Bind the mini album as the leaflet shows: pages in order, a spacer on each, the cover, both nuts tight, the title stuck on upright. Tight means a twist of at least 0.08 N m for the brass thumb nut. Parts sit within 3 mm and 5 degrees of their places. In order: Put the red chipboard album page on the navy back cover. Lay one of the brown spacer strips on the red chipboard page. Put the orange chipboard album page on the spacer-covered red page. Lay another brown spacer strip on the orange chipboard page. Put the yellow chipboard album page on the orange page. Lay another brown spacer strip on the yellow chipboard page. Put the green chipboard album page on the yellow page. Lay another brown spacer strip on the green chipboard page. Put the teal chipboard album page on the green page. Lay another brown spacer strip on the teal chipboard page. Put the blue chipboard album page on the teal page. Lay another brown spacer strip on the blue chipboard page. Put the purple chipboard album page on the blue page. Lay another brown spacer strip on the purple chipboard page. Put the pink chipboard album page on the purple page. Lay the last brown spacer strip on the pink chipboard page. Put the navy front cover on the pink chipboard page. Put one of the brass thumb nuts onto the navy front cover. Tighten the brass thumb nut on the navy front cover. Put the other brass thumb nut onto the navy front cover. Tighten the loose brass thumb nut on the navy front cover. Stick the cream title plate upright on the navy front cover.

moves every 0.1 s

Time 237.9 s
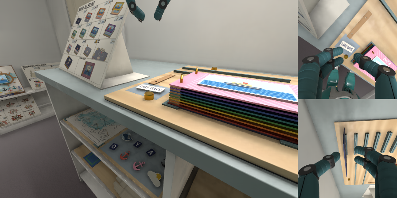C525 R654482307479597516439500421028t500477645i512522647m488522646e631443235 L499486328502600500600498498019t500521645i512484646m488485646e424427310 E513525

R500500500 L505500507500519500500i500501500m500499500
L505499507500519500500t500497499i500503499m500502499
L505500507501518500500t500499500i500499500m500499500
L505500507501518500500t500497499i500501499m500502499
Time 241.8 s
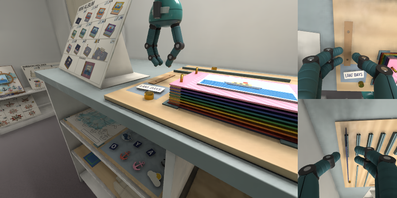C525 R654489310479597516440500420028t500477645i512522647m488522646e630445237 L509515341500600500579500438018t500518646i512483647m488483647e450422310 E513525

R495523504 L501526501e501519510
R496518502 L500516500501500500500e501510505
R498512502 L501507499
R499506501
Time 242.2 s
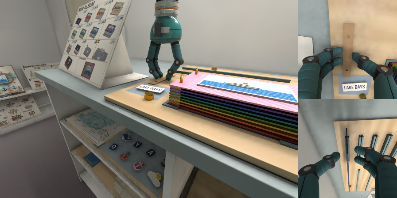C525 R652497312479597516440500420028t500477645i512522647m488522646e631447236 L510523341500600500579500439018t500518646i512483647m488483647e450428312 E513525

L500501500
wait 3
Lt500501500
Rt500505500i500495500m500495500 Lt500495500i500505500m500505500
hold
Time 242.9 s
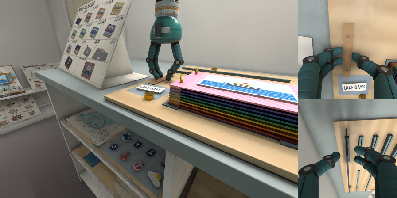C525 R652498312479597516440500420026t500478645i512521647m488521646e631447236 L510523341500600500579500439017t500517646i512484647m488484647e450428312 E513525

Rt500505500i500495500m500495500 Lt500495500i500505500m500505500
Rt500505500i500495500m500495500 Lt500494500i500505500m500505500
Rt500505500i500495500m500495500 Li500501500m500501500
Rt500505500i500495500m500495500 Lt500493500
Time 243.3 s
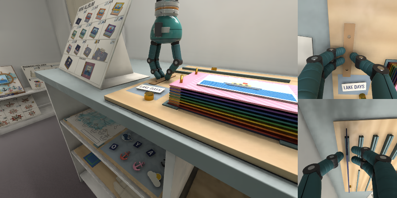C525 R652498312479597516440500420013t500485645i512515647m488515647e631447236 L510523341500600500579500439008t500513646i512488647m488488647e450428312 E513525

Rt500505500i500495500m500495500 L499502500t500493499m500499499
Rt500505500i500495500m500495500 Lt500496498i500503499m500503499
Rt500505500i500495500m500495500 Lt500495497i500506498m500506498
Rt500505500i500495500m500495500 Lt500495497i500507498m500506499
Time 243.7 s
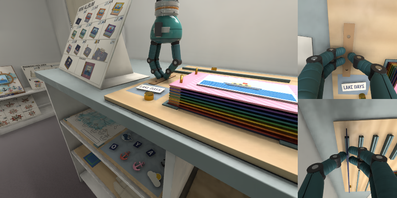C525 R652498312479597516440500420002t500490645i512509647m488509647e631447236 L510523341500600500579500439003t500509646i512489647m488489646e450428312 E513525

Rt500499500i500495500m500495500
Rt500509495i500493496m500493496
Rt500520489i500486492m500486492
Rt500527483i500482489m500482489
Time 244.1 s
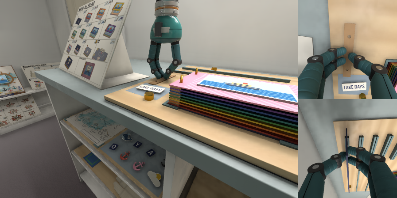C525 R652498312479597516440500420000t500492645i512507646m488507646e631447236 L510523341500600500579500439003t500510646i512490647m488490646e450428312 E513525

R500498501t500525484 L499501500
R500493501t500524485m500481490 L499499500
R500482501 L500490500
R500470500500501499500 L500476500
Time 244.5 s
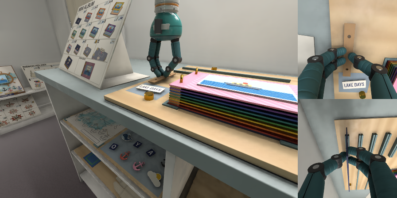C525 R652492312479597516439500420000t500493644i512507645m488507646e631447237 L510520341500600500579500439003t500510646i512490647m488490647e450427312 E513525

R500460500 L501464498
R500455500 L502459494e489487494
R500452501 L506465483
R500451500 L510480468
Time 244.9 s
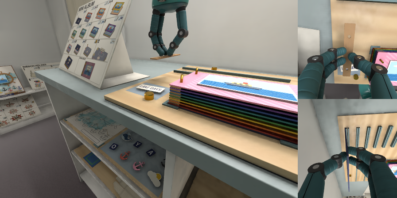C525 R652473312480597516439500421000t500493644i512507645m488507646e628441241 L512504336500600501579500439003t500510645i512490647m488490647e446421309 E513525

R500458500 L514492456e501490494
R499469500 L516498452499500500500e505494496
R499481500 L513501461
L508504476
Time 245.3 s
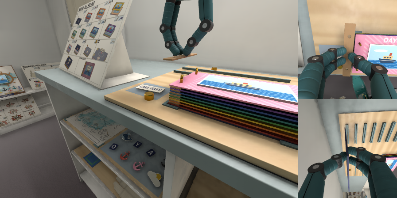C525 R652461312480597516439500421000t500493644i512507645m488507646e623435248 L517504318500600500579500439003t500510645i512490647m488490647e448416306 E513525

L504507489
L502507496
L500505499
hold
